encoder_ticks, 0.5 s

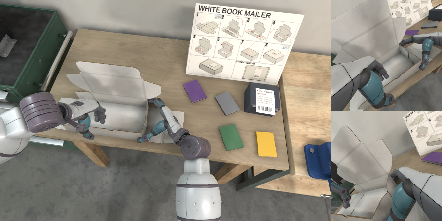R joints 18 18 -7 97 72 -53 18, 661 -92 905, -2 90 -44, 100 2 0, 119, tips 20 -27 144, 30 144 144, 7 143 147. L joints 49 37 -51 119 38 -89 55, 577 64 960, -19 -9 -98, -98 11 18, 54, tips 21 -24 153, 30 -96 154, 5 -100 155. Torso joints 555. Base. Camera 302 -221 1698, 46 5 -89, 15 -99 2
2253,2257,1971,3152,2863,1446,2254,119,20,-27,144,30,144,144,7,143,147,2605,2471,1467,3400,2477,1039,2675,54,21,-24,153,30,-96,154,5,-100,155,555,0,0,2048

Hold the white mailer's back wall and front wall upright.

2253,2256,1970,3148,2861,1445,2257,119,18,-9,150,30,135,147,6,130,150,2581,2514,1476,3482,2274,1139,2712,50,21,-23,153,30,-94,154,6,-93,155,555,0,0,2048
